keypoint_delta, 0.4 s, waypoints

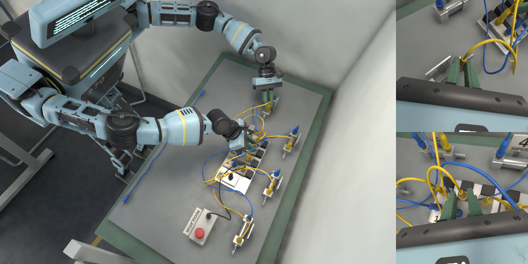R 201 858 455, 68 73 -6, -8 0 -100, 21. L 289 863 653, 11 73 -67, -98 -1 -18, 11. Base. Camera 939, -1 86 52, 100 1 0

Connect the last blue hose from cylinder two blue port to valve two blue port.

R497499501499502503498501494 L498496502490499497513498501 B500500500
